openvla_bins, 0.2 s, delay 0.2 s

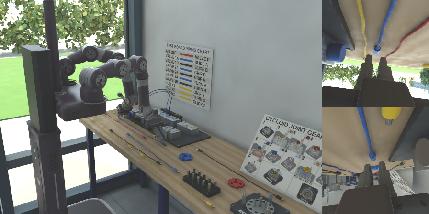R 11 178 1810, 49 79 -36, 77 -20 61, 16. L -283 50 2191, -42 46 78, -83 16 -54, 15. Base. Camera 1517, 1 -95 -31

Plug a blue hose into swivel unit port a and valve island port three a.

128 135 130 128 128 128 42 128 135 130 128 128 128 42 128 128 128
